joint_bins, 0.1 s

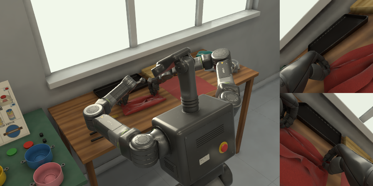R joints 119 45 -116 99 -117 53 -113, 619 -218 14, 1 0 -100, 100 0 1, 0, tips 15 41 123, 21 55 125, 4 55 125, -13 52 122, -27 54 110. L joints 98 11 -87 77 49 -76 70, 648 -20 15, 2 0 -100, -100 1 -2, 0, tips 16 -42 123, 21 -56 125, 4 -55 125, -12 -52 122, -28 -54 109. Torso joints 147. Base. Camera -510 584 937, 71 -44 -55, -56 -83 -6

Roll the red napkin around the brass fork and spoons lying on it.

130 129 129 129 130 129 126 0 128 128 128 128 128 128 128 128 128 128 128 128 128 127 128 129 129 129 129 128 126 130 1 128 127 128 128 128 128 128 129 127 128 129 128 128 128 128 128 128 128 128
